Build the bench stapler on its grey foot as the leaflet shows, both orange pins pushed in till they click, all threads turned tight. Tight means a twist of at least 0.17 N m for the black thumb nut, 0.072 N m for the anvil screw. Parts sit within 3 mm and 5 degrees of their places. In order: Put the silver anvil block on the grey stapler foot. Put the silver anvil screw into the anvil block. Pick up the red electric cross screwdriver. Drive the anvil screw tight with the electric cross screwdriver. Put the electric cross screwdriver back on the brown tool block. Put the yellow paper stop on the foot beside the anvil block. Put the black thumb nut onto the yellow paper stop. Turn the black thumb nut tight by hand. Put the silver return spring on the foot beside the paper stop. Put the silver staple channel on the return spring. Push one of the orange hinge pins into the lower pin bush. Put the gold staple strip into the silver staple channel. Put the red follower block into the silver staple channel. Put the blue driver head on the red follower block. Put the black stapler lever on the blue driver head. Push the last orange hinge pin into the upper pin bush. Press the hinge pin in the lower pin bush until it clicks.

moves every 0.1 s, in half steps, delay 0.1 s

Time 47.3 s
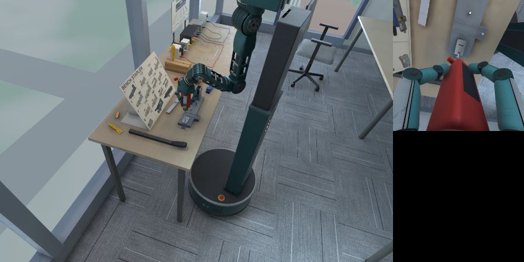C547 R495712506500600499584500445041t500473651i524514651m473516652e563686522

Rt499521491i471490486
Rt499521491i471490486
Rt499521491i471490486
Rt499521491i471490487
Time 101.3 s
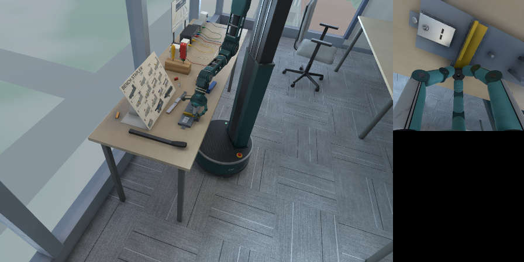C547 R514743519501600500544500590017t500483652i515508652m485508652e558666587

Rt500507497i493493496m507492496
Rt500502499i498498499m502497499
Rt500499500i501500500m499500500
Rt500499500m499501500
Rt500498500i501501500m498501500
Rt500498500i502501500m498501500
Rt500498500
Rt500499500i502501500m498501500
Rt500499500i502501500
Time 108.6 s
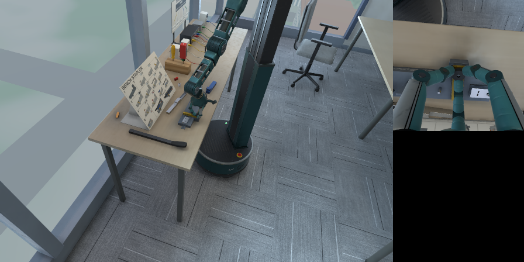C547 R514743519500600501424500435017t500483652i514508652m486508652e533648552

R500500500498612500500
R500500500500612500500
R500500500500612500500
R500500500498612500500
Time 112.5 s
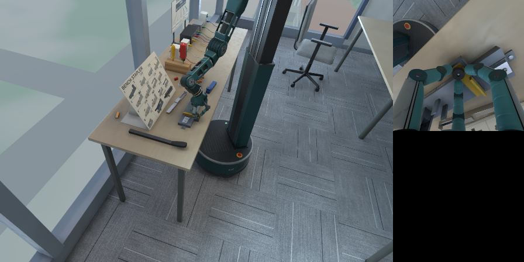C547 R514742519500600499401499484028t500478653i519511652m481511653e536656564

R500500502502388500500
R500498502502386500500
R500498500502386500500
R501498496500386502500
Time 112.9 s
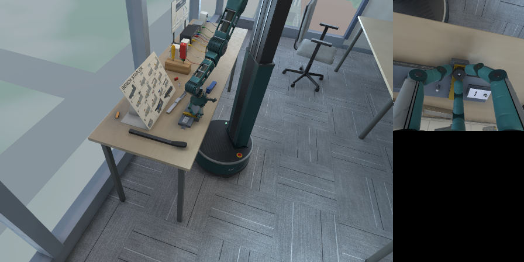C547 R515742520501600499448500415027t500478653i519511652m481511652e534649552

R500500498501386502500
R500502500501388502500
R500500500500386502500
R501500502500386502500
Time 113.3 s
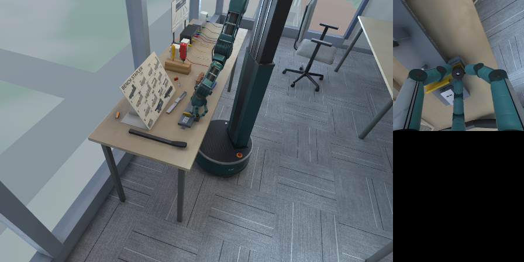C547 R514742519501600500531500405027t500478653i519511652m481511652e543653554

R501500502500388502500
R500500502500386500500
R500502500498386500500
R502502500498388501500
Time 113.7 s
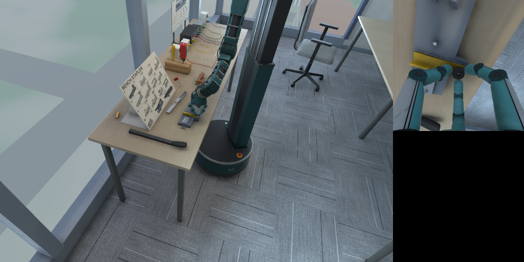C547 R514742519501600501593499462027t500478653i519511652m481511652e553662568

R501502502498390501500
R501502496496392499500
R499506498498404500500
R499504498498416500500
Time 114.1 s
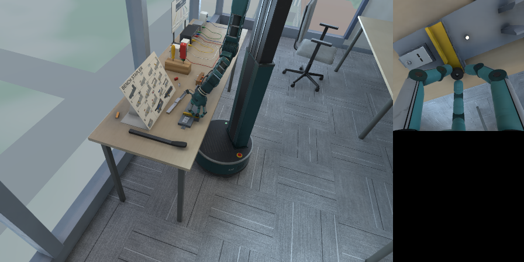C547 R515743520500600501591499542028t500478653i519511652m481511652e558666582

R500504500498426500500
R500502500498454501500
R500500502498484501500
hold
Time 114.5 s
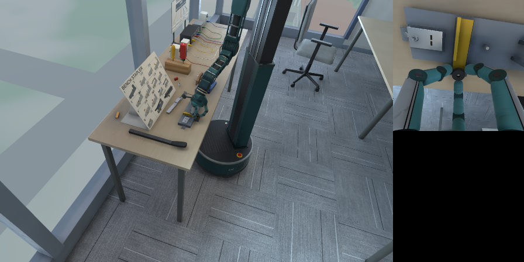C547 R515743519499600500565500576028t500478653i519511652m481511652e559666587

hold
Rt500503500i498499500m502499500
Rt500505500i496498500m504497500
Rt500505500
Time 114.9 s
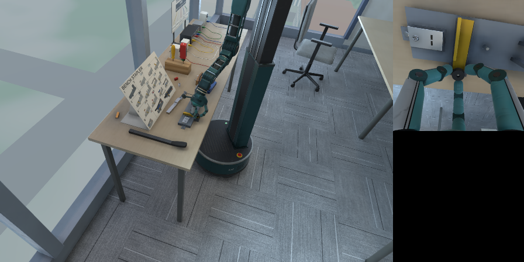C547 R514743519499600500564500577026t500479653i519511652m482511653e559666587

Rt500505500i496498500m505497500
R500500500t500500499i496498500m505497500
Rt500503499i498499499m503498499
Rt500507497i493496496m507496496
Rt500511495i489494493m511494493
R500500500500504500500t500511495i488493494m512493493
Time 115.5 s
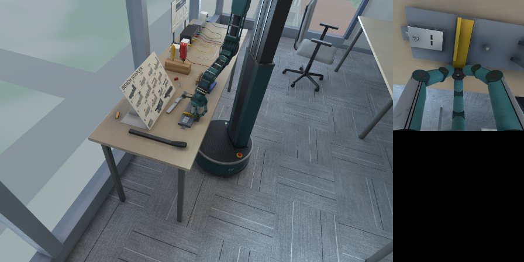C547 R514743519500600500564500576019t500482653i516509653m485508653e559666587

R500500500500528498500i489493494
R500498500500558498500
R500498498500574500500
R500498498500588500500
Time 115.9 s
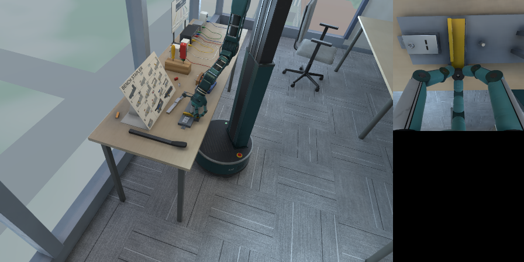C547 R514743519501600500580499560017t500483652i515509652m486508652e558666585

R500498498500602500500
R500498498502608500500
R500498498502612500500
R500498498500614500500
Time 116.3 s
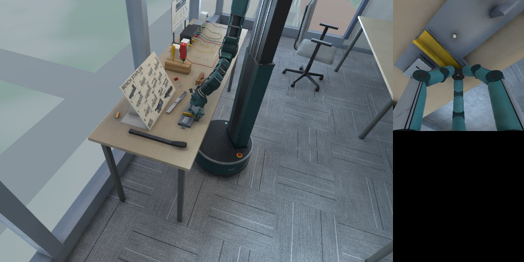C547 R514743519501600500600499492017t500483652i515509652m486508652e556664576

R500498500500614500500
R498498500500614500500
R500498498500612498500
R500498500500612498500
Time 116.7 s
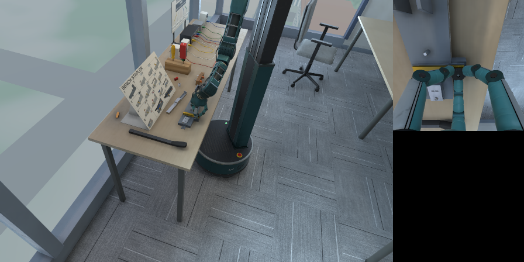C547 R514743519499600499558500419017t500483652i515509652m486508652e549658560

R498498500500614498500
R500498500500614498500
R500498500499614498500
R500498500499614498500
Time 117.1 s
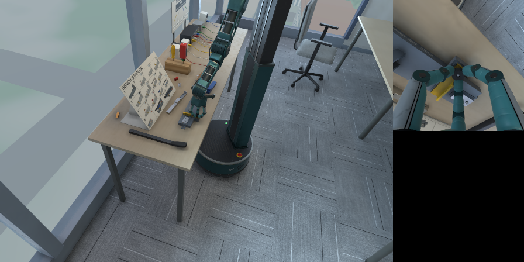C547 R514743519499600500477500403017t500483652i515509652m486508652e538649550

R500498500499614498500
R500500500499614498500
R500498500500614500500
R500498500500614500500
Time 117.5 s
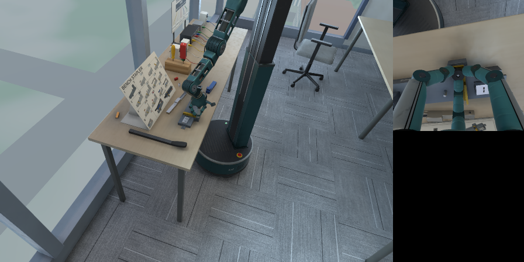C547 R514744519500600500411500455017t500483652i515508652m486508652e533650555

R500500500498612500500
R500500500498612500500
R500498500498614501500
R502498500500614502500i490493494m512492493
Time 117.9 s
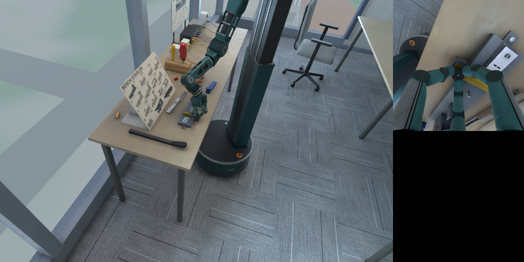C547 R514744519500600501408500538017t500483652i515508652m486508652e539659570

R502500500500612500500
R500500500498610500500
R502500500500608502500i491493495m512492493
R502500499500598502500
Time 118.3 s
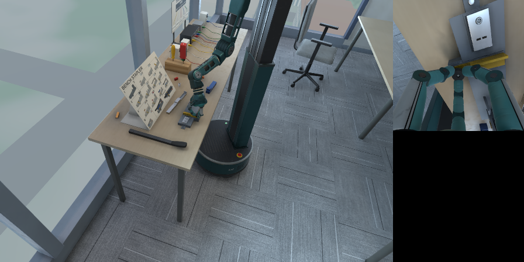C547 R514744519500600501469500595017t500483652i515508652m486508652e551665582

R500500500500586502500i490493495m512492493
R500500500500576500500i490493494m511492493
R500498498500552500500i490493494m511492493
R500498498500522502500i490493494m511492493
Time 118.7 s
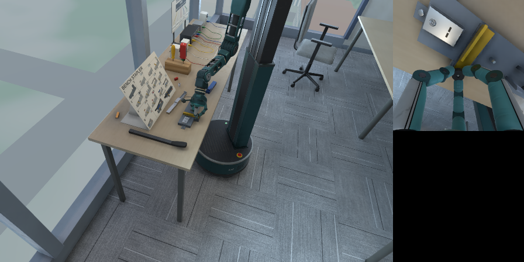C547 R514744519501600500535499594017t500483652i515509652m486508652e557666587

Ri490493494m511492493
Ri490493495m511492494
Rt500509496i491493495m510493494
Rt500504498i496497498m505497497
Rt500499500i500500499m499500500
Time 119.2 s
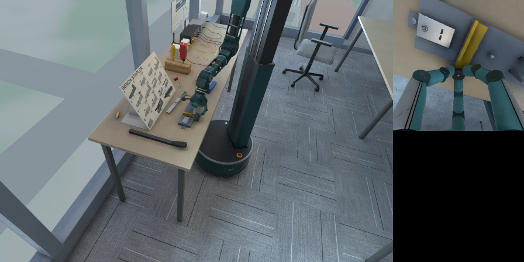C547 R514744519500600500544500590017t500483652i515509652m486508652e558666587

Ri501500500
Rt500498500i501501500m499501500
Rt500498500i501501500m499501500
Rt500497500i502501500m498501500
hold
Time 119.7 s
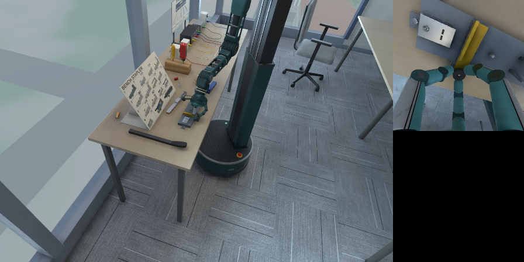C547 R514743519500600500544500590023t500480653i518510652m483510653e558666587

hold
Rt500499500m499501500
hold
R501500502500478498500m499501500
R501500502500446498500
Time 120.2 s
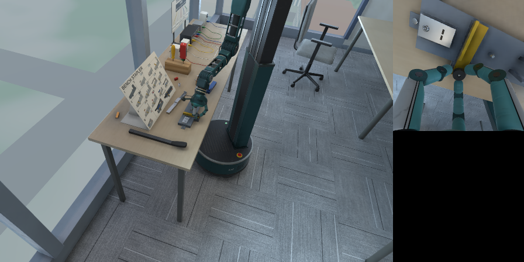C547 R514743519500600500542500591027t500478653i519511652m482511652e558666587

R500498500500428500500
R498496500500414500500
R498494500500400500500
R498496500498392500500
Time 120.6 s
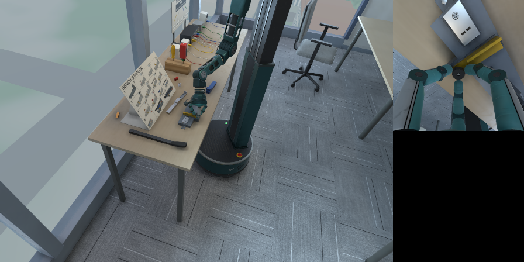C547 R514743519500600501485499599027t500478653i519511652m481511653e554666585

R499498498498390500500
R499500498500390498500
R498500500502390499500
R498500501502390500500
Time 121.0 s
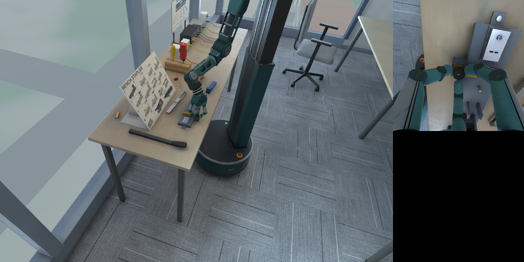C547 R514742519500600500417500555027t500478653i519511652m481511653e544662575

R500500502502390500500
R500500500502390500500
R500500500502392500500
R500498500502392500500
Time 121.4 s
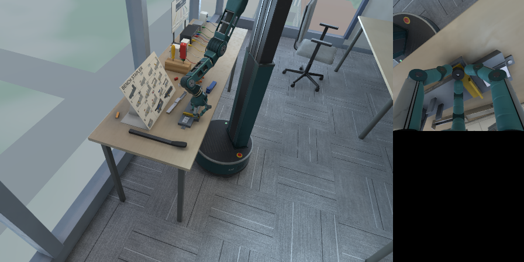C547 R514743519500600499403499475027t500478653i519511652m481511653e535655562

R500498500502390500500
R500498500502390500500
R500500500502392500500
R497500493500390502500
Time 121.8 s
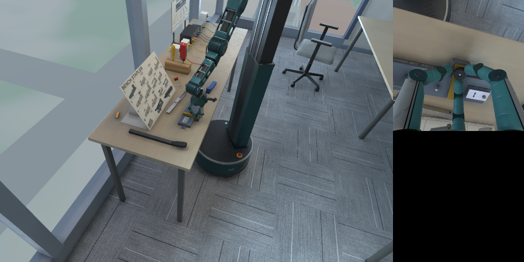C547 R514742519500600499452500412027t500478653i519511652m482511652e535648551

R500504500500390500500
R502506500500392500500
R502504500500394502500
R500502502500428502500
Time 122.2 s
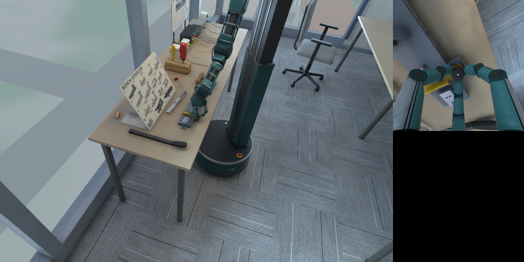C547 R514743519501600500533500406027t500478653i519511652m481511652e543653554

R500502502500472502500
hold
hold
hold
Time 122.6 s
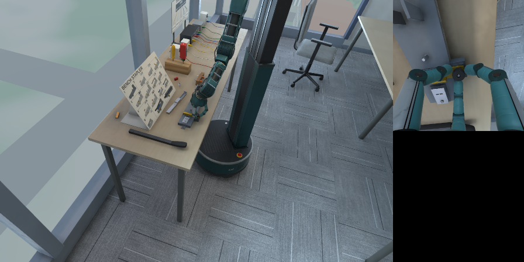C547 R514743519500600500553500415027t500478653i519511652m481511652e548657558

hold
Rt500505500i497498500m504498500
Ri496498500
Rt500505500m504497500
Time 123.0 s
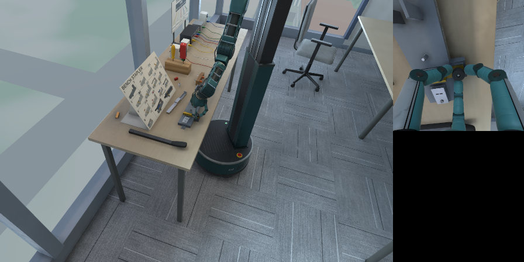C547 R514743519500600500553500415024t500480653i518510652m482510653e548657558

Rt500501500i496498500m504497500
Rt500503499i498499499m503498499
Rt500513494i486492492m514492492
Rt500522488i476486483m524486483
Rt500524486i473484480m527484480
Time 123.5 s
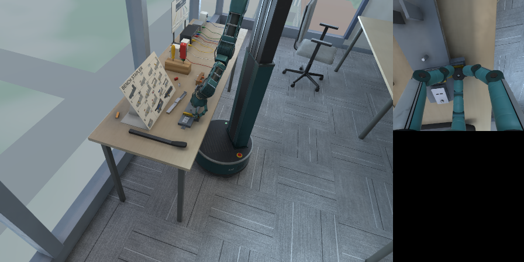C547 R514744519500600500553500415017t500483653i515509652m486508652e548657559

R500498498500518500500t500517491i480488488m520488487
R500496498500560500500
R500496498500594500500t500518491i480488488m522487486
R500498498500608500500t500520489i477487485m525486483
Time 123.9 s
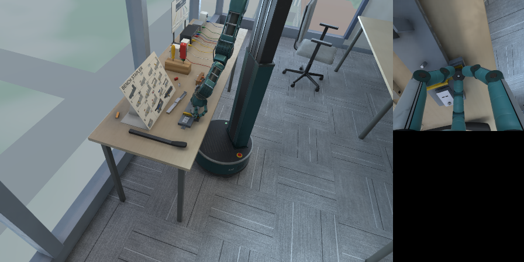C547 R514744519500600500526500403016t500484652i514508651m486508652e545655555

R500496498500610500500t500522487i474485482m527484480
R499496498500610498500t500523487i473484481m529483479
R498496500500610498500
R498496500500612500500i474485481m528483479
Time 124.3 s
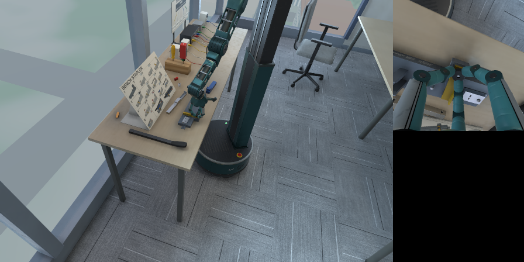C547 R515744519500600500446500416015t500484652i514508651m486508652e535647549

R498498500498610500500
R498496500498610500500
R500496500498610500500
R500496500498610500500
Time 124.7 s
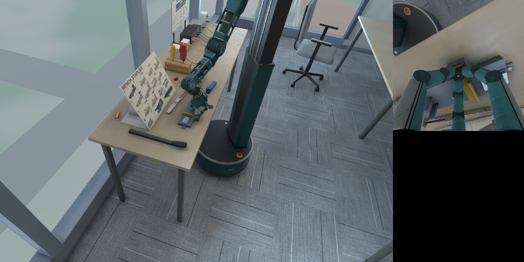C547 R514744519499600501402499483015t500484652i514508651m486508652e534652558

R500496502498612500500
R500496502498612500500
R502498500498612500500
R502498499498612500500
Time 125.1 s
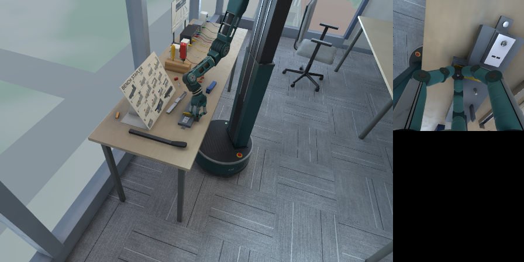C547 R514744519500600501421499561015t500483652i513508651m486508652e542661572

R500498498498610501500
R498498500500608502500
R499498504500604500500
R501500502500594502500i472484480
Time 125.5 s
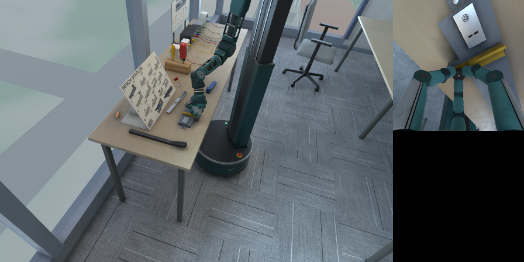C547 R514743519501600501489499599016t500485652i514508651m486508652e552665583

R500500500499582504500
R500500502500566502500
R497500503500536502500
hold
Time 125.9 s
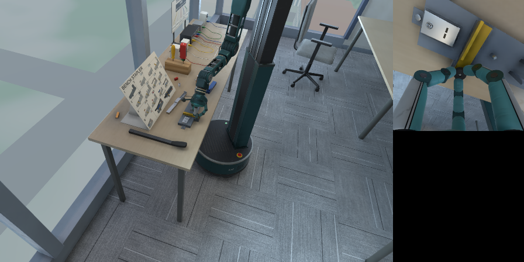C547 R515743518501600500541500591015t500486652i516509652m487507651e558666587

hold
Rt500518490i474485483m524487484
Rt500508496i488493494m511494494
Rt500499500i500500501m500500501
Rt500499500i501500500m499500500
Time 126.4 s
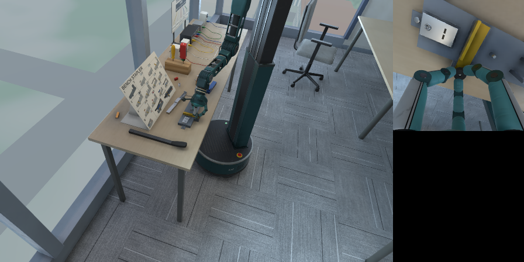C547 R514743519500600500542500591016t500485652i516509652m487508652e558666587

Rt500499500i502501500m499500500
R501502502500502500500t500499499i502501499m499500499
Rt500499499i503501499m499501499
Rt500499499i502501500
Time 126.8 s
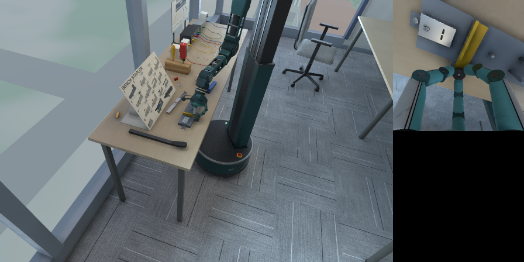C547 R514743519500600500543500590021t500482652i518510652m484509652e558666587

Ri500500501
Ri499500500
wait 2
R498478500i501500500m499500500
R495456503500500502500
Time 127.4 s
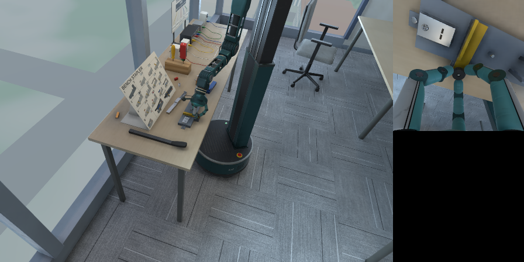C547 R515743519500600500544500590023t500481652i518511652m483510651e558666587

R482442523494498509500t500499500m499501500
R467438544490498518500t500498501m498501501
R452446559484498525500
R441460568483498531500t500498501
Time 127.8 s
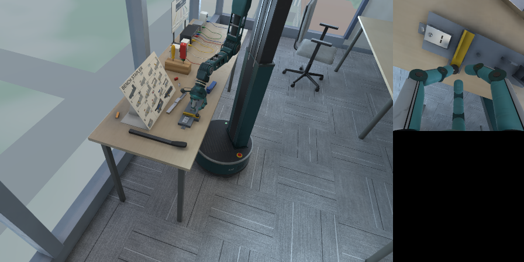C547 R510732524493600495543507590025t500480652i519511652m482510651e563667594

R436472573483500531500
R435478575485504529500
R436486580488510526500
R438494580489514522500
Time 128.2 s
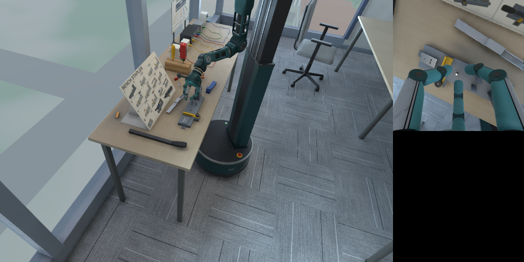C547 R496724539472594482539528588027t500478653i519511652m481511652e573666602

R447504586494516517500
R456512591499516512500
R470520594504514507500
R480526594508512502500
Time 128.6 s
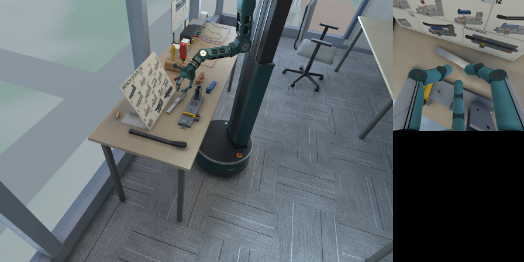C547 R484724558458589481544539581027t500478653i519511652m481511652e579666600

R490530594511508496500
R494530595514506491500
R500528597516504483500
R501528595517500473500
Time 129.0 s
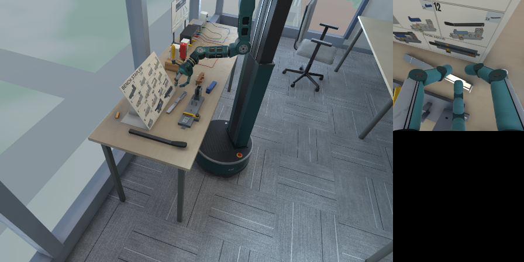C547 R481730579458590490550532580027t500478653i519511652m481511652e577666595

R502528591514494458500
R500526580512492449500
R501530560508494455500
R500534535506494466500
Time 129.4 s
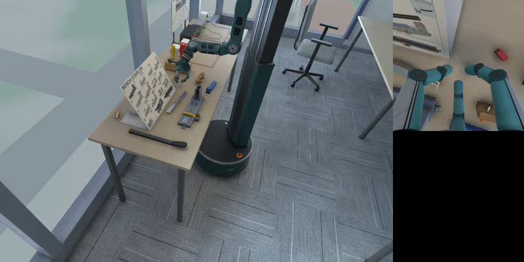C547 R482737599484599498553511584027t500478653i519511652m481511652e562667596

R501520515504496482500
R501504504
R502500500500500498500
hold
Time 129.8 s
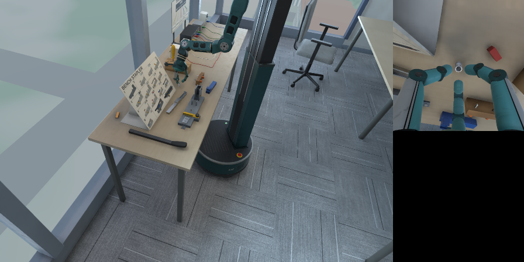C547 R483741603500600500552500586027t500478653i519511652m481511652e553666599

hold
hold
hold
R500514498
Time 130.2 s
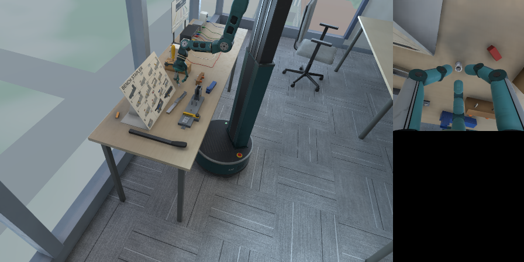C547 R483741604500600500552500586027t500478653i519511652m481511652e553666599

R500528498
R498532500
R498528501
R500516500
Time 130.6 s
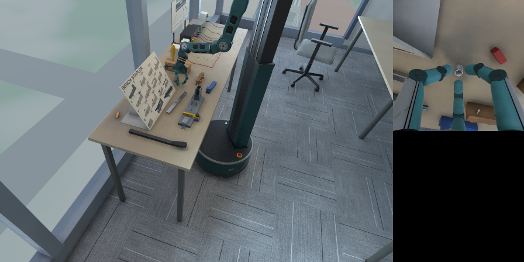C547 R483746603500600500552500586027t500478653i519511652m481511652e551666600

hold
hold
Rt500503500i498499500m502499500
R500500500t500505500i496498500m504498500
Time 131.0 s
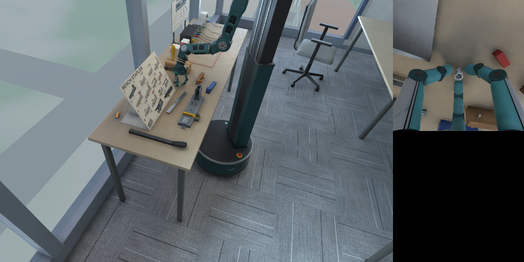C547 R483748603500600500552500586027t500478653i519511652m481511652e550666600

Rt500505500
Rt500505500i496498500m504498500
Rt500505500i496498500m504498500
Rt500505500i496498500m504498500
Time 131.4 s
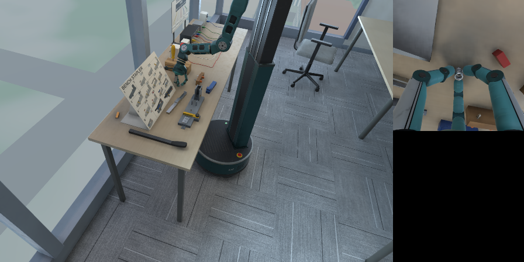C547 R483748603500600500552500586018t500483653i516509652m485509652e550666600

Rt500505500i496498500m504497500
Rt500502499i498499499m502499499
Rt500505497i494496496m506496496
Rt500506496i493496495m507496495
